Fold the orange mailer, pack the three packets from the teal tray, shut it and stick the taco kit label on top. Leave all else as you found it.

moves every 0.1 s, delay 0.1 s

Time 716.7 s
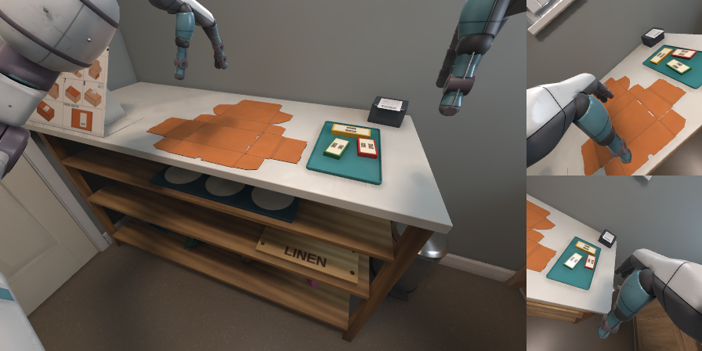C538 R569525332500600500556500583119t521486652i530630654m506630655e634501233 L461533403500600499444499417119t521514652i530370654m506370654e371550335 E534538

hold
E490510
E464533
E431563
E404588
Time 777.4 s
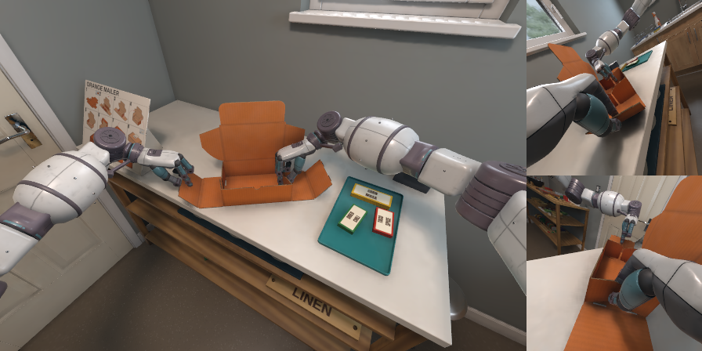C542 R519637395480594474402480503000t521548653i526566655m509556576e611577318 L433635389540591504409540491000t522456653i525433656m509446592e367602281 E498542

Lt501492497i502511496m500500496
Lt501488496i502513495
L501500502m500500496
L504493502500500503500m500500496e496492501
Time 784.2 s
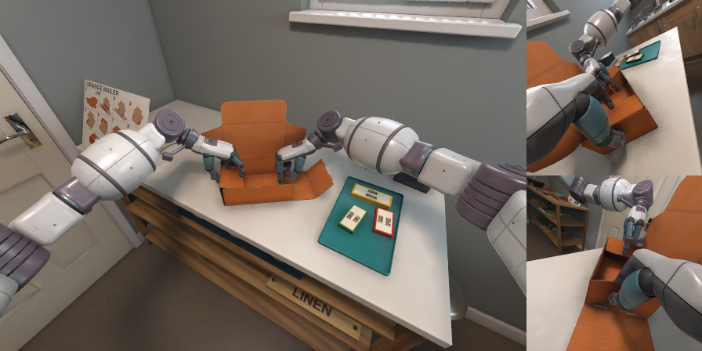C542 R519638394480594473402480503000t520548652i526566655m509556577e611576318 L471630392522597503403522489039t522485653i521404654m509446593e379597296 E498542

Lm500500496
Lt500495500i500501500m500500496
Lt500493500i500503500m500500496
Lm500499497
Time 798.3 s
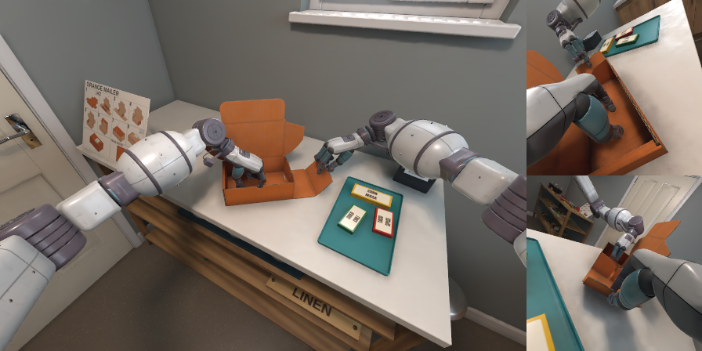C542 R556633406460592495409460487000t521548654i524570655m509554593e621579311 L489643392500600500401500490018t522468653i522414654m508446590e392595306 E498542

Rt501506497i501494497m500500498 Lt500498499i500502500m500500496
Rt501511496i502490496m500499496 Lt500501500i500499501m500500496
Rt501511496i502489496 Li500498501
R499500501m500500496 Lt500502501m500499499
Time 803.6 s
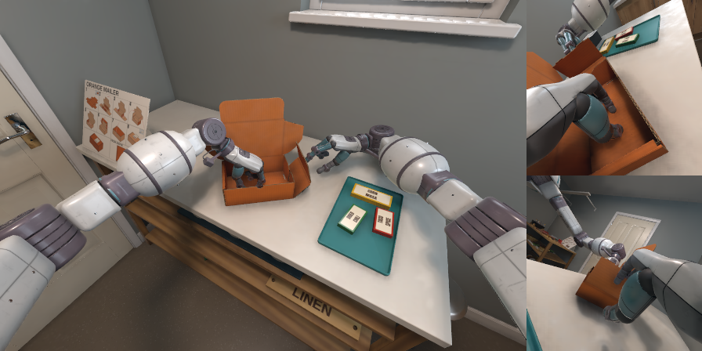C542 R546625405428569489432428490037t521518653i522598655m508555593e612595310 L488643392500600500401500490016t522468653i523417654m509446591e392595306 E498542

R467501496500500499500
R470505496500500497500e498503500
R474505497501500495500e500499501
R480506498501500493500e502497501
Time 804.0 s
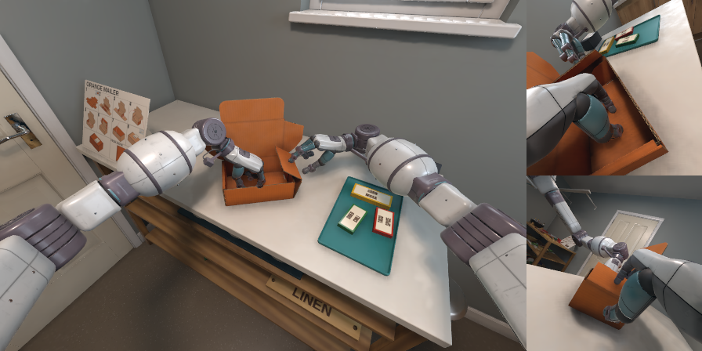C542 R532624402430570489431429490037t521518653i522598655m508555593e611597309 L488643392500600500401500490016t522468653i523417654m509446591e392595306 E498542

R483507498501500490500e503494502
R484505498502500487500
R485502498503500486500i499499500
R487501499503500485500
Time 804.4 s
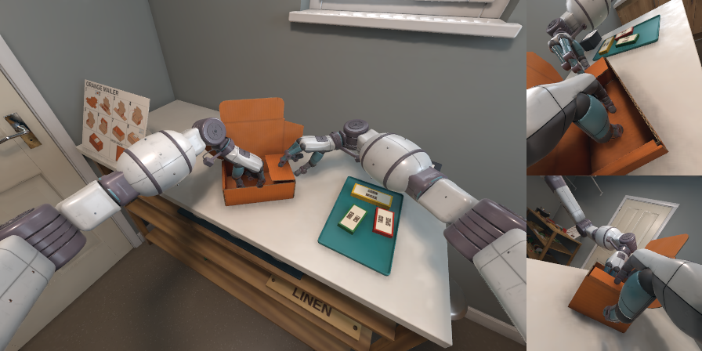C542 R524626401441580490421440488037t521518653i521598655m508555593e612594310 L488643392500600500401500490016t522468653i523417654m509446591e392595306 E498542

R489501500502500484500i500499500
R490501500502500484500
R492502500502500485500
R494503500502500486500e500481508
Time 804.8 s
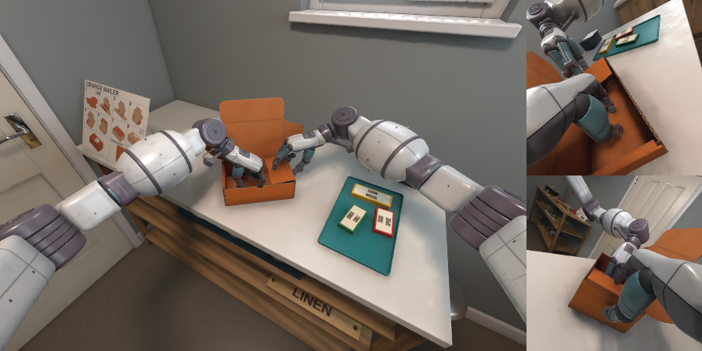C542 R520627400461592494409461486037t521518653i521597655m508555593e612587313 L488643392500600500401500490016t522468653i523417654m509446591e392595306 E498542

R495502501502500487500
R497502501501500492500
hold
hold
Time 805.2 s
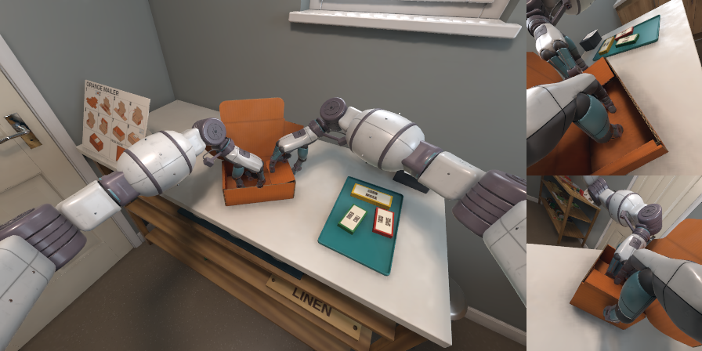C542 R518628400478597496404477485037t521518653i521597655m508555593e612581316 L489643392500600500401500490016t522468653i523417654m509446591e392595307 E498542

hold
Rt500503500
R501502501t500505500
R501503501
R501503501t500502500i500497500
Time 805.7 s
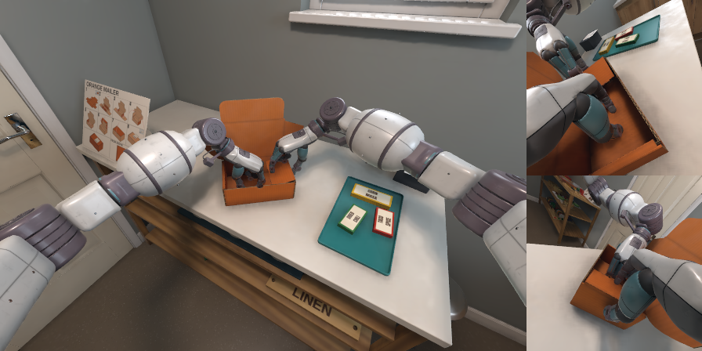C542 R518628400478597496404477485035t521520653i521597655m508555593e612581316 L488643392500600500401500490016t522468653i523417654m509446591e392595306 E498542

R501503501t501504500i501493500m500500498
R501503501i501492500m500500497
R501503501t501505500m500500496
R501503502t500506499i500494499
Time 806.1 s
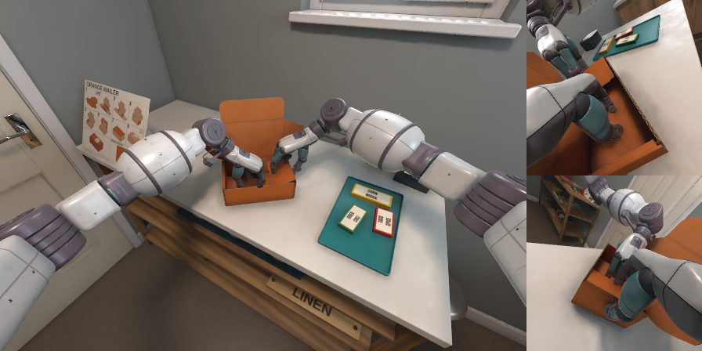C542 R519629400478597496404477485032t521522653i522594655m508555591e612581316 L488643392500600500401500490016t522468653i523417654m509446591e392595306 E498542

R501503502t500506499i500494499m500500498
R501503501t500506499
R501503501
R501503501
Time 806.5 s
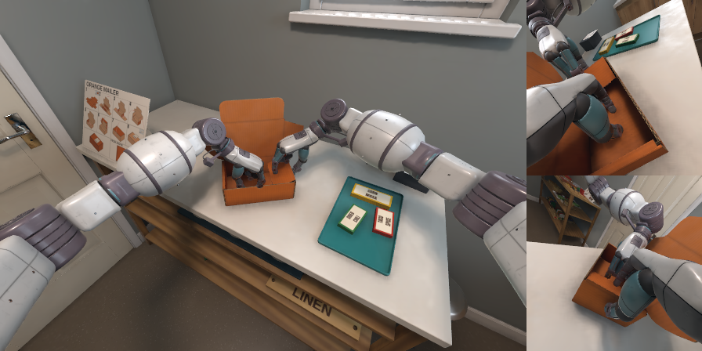C542 R520629400478597496404477485026t521525652i522590654m508555588e612582316 L488643392500600500401500490016t522468653i523417654m509446591e392595306 E498542

R501503501t501504500i501495499
R501504501
R501504501500500501500
R501504501t501503500i500496500
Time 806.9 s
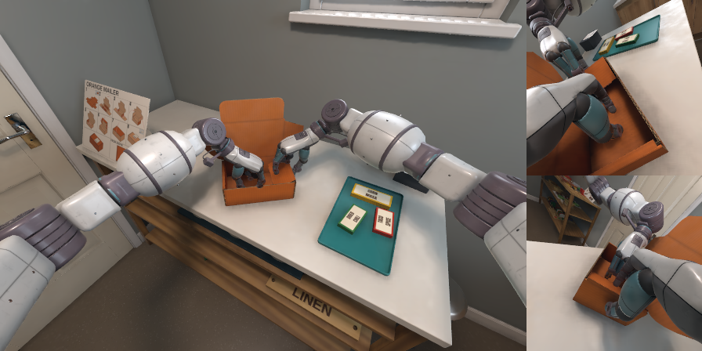C542 R520630400478597496404477485024t521527652i522589654m508555588e612582315 L488643392500600500401500490016t522468653i523417654m509446591e392595306 E498542

R501504501
R501504501t501503500
R501504502t500504500i500496500
R501503502500500501500
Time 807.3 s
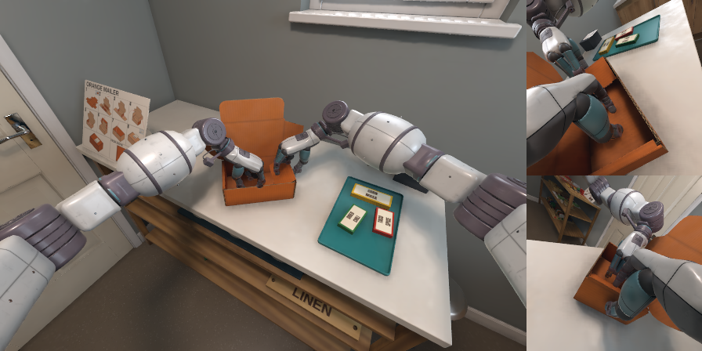C542 R521630400477597496404477485022t522529653i522588654m508554588e613582315 L488643392500600500401500490016t522468653i523417654m509446591e392595306 E498542

R501503501t500504500i500495500
R501504501t500505499i500494499m500500499
R501504501i501494499
R501504501499500501500t501506499i501493498
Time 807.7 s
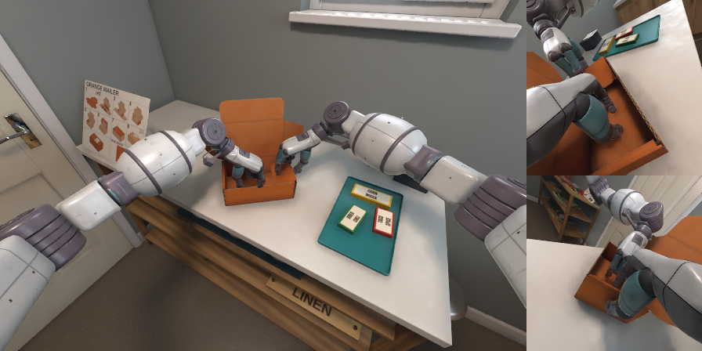C542 R521631401476597497404476485019t522530653i522586655m508554587e613583315 L488643392500600500401500490016t522468653i523417654m509446591e392595307 E498542

Rt501506500i501493499m500500499
R501503501t501507499i501492498m500500498
R501503501t501507499i501492499
R501504501t501508498i501491498m500500498
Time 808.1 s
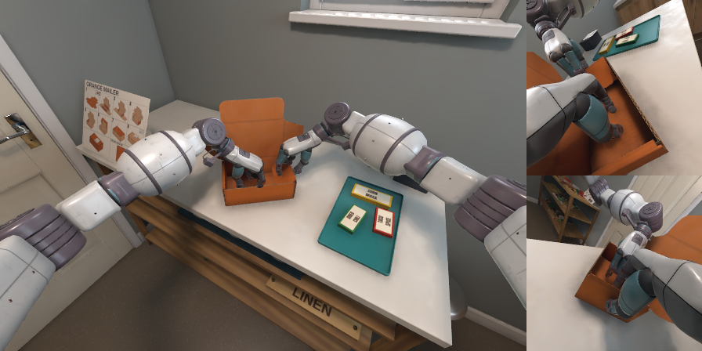C542 R522631401475597496404475485015t522533652i523583654m508554586e613583314 L488643392500600500401500490016t522468653i523417654m509446591e392595306 E498542

R501503502500500501500t501508498i501491498m500500498
R501503502t501509499i501491498
R501503501t501509499i501491498m500501498
R501502501500500501500t501509499i501491498
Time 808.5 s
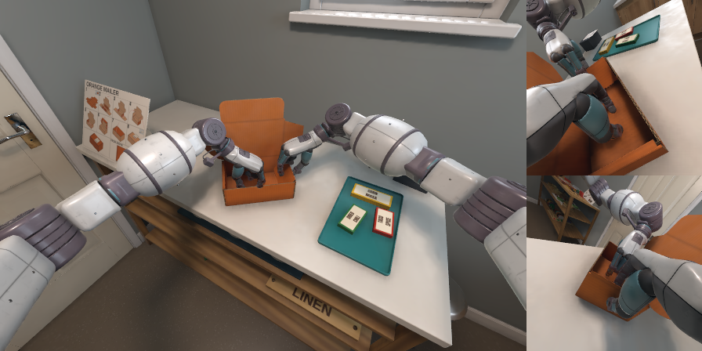C542 R522632401475597496404474486008t522538651i523579653m509554583e613584314 L488643392500600500401500490016t522468653i523417654m509446591e392595306 E498542

R501502501t501510498i501489498m500501498
R501503501499500501500t502511497i502487497
R501503501t502512497i502485496m500500498
R501503501t502513496i502484495
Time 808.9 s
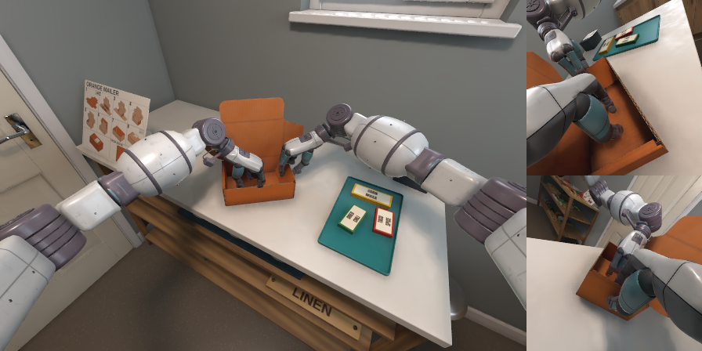C542 R523632401474596496405473486005t522541652i523578654m509555581e613584314 L488643392500600500401500490016t522468653i523417654m509446591e392595306 E498542

R501502501500500501500m500500498
Rt502512497
hold
hold
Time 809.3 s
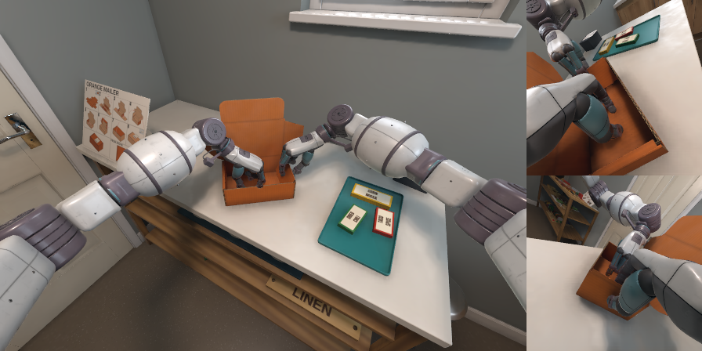C542 R523632401473596496405472486004t522542652i523578654m509555579e613585314 L488643392500600500401500490016t522468653i523417654m509446591e392595306 E498542

R501504501
R501506501
R502508501
R502510501
R501511501
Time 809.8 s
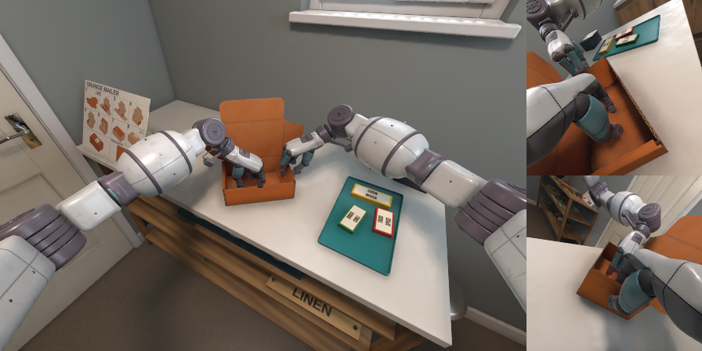C542 R524632401473596496405472486003t522543651i523578654m509555579e613585314 L488643392500600500401500490016t521468653i523417654m509446591e392595307 E498542

R501513501499500499500
R501515501500500498500t503508498i503483495
R500517501500500497500t501509497
R500518501500500496500e499498502
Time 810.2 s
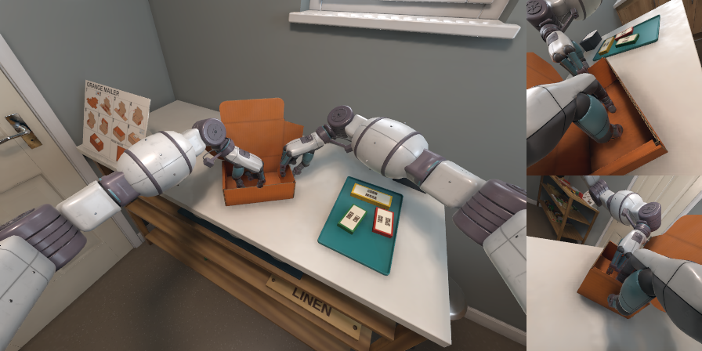C542 R524633402473596496405473486001t522545651i523578654m509556579e613585314 L488643392500600500401500490016t521468653i523416654m509446591e392595307 E498542

R500519501499500495500e498498502
R500520501499500494500
R501520501499500494500
R501520501499500495500
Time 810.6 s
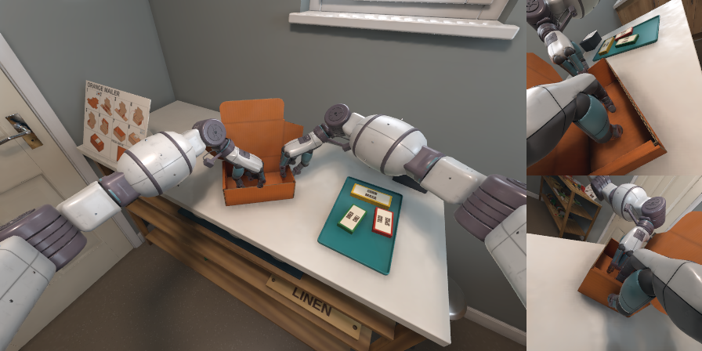C542 R524634402480598498403479485000t523546650i524575654m509556577e613583316 L489643392501600500401501490018t521469653i522414655m509446591e392596307 E498542

R501519501499500495500
R502519501499500496500
hold
R503519501498500498500
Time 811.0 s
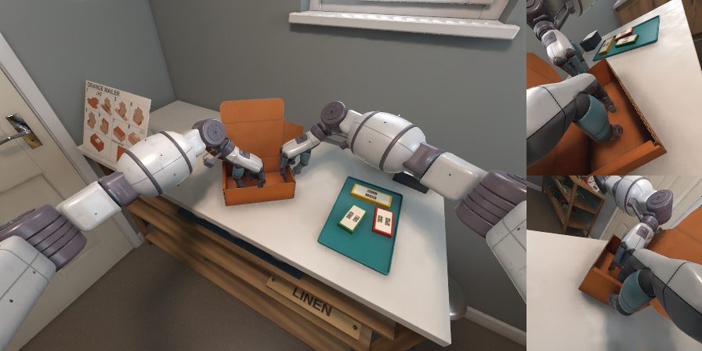C542 R524634402486599499402486485000t523546650i525573653m509556577e613581317 L489643392501600500401501490018t521469653i522414655m509446591e392596307 E498542

hold
Rt501509498i502488496
R503519501498500499500
R503521501
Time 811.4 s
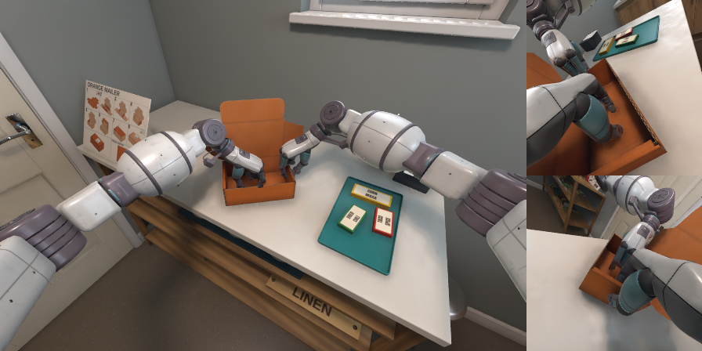C542 R524634402487599500402487485000t523547650i525572653m509557576e613580317 L489643392501600500401501490018t521468653i522414655m509446591e392596307 E498542

R503523501
R503525501
R503526501
R503527501
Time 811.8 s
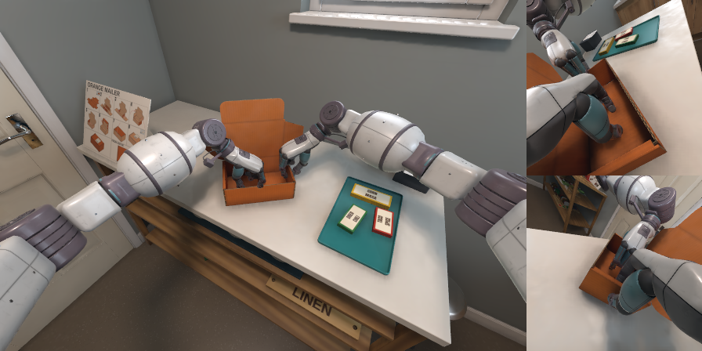C541 R524634402488599500402488485000t523547650i525571653m509557576e613580317 L489643392501600500401501490018t521469653i522414655m509446591e392596307 E498542

hold
hold
hold
R504522501496500506500t500505499i501495499m500500502 L500508503499499501500
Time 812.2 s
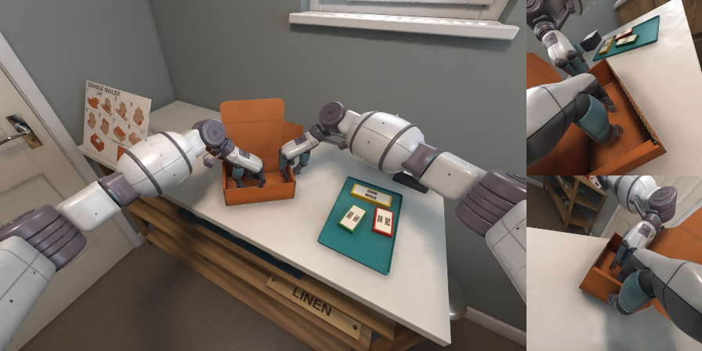C541 R524635402488599501402488485000t523546651i525570653m509557576e613581317 L489643392501600500401501490018t521469653i522414655m509446591e392596308 E498542

R505519501495500513500t500501500i500499500m500500501 L501508503499497501500
R505515501495500514500t500499500i500501500 L500508504500497501500
R504512501495501511500 L500507504500497501500
R503508501496501509500i500502500m500499499e500509496 L499504504
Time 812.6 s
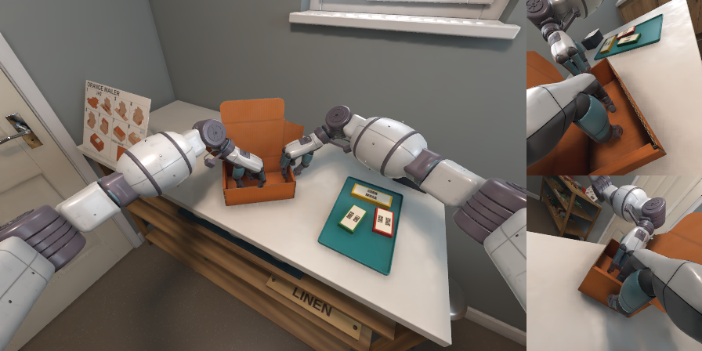C542 R524634402475597498405475484001t522544651i525571653m508559578e613585314 L489643392500600500401500487019t520469653i523415655m509446591e392596307 E498542

R503503502497501507500t501500500i500502500m500498500 L498499504
R502499502t501495500i499507500 L497486504m500500501
R500494501t500487501i498514501m500496506 L497471504m500500502
R499489499500500499500t499483501i497516501m500496511 L496463503t500501500
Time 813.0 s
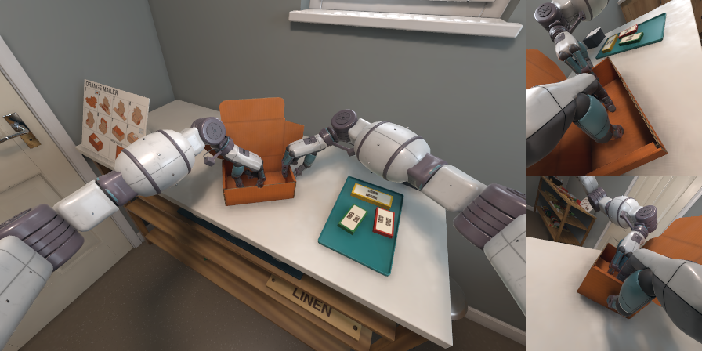C542 R524633401466594495407466486003t523542651i525574653m508558578e614587312 L488640392500600500401500485020t522470654i522413655m509446591e391594306 E498542

R499488498500500495500t499488501i498511501m500497511 L495464501
R499487499501500493500t499494501i499505501m500500508 L494471502e496484505
R499485500501500492500m500500503 L491481503
R500483501501500491500m500501503 L480490500
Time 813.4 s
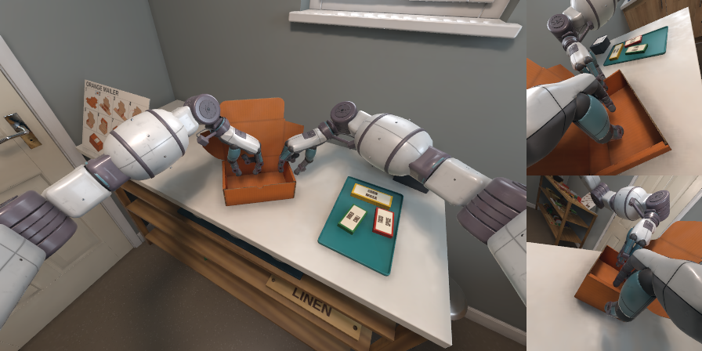C542 R524628401472596496405471486024t522527652i522589654m509553590e614583313 L486624394500600501401500485021t522471654i522413655m509446593e389587309 E498542

R500480500501500491500e501479507 L471495496
R500479499501501492500e503479505 L474500495
R503482498500502494500e505484502 L485504496
R509487497500506495500 L494510498499500500500
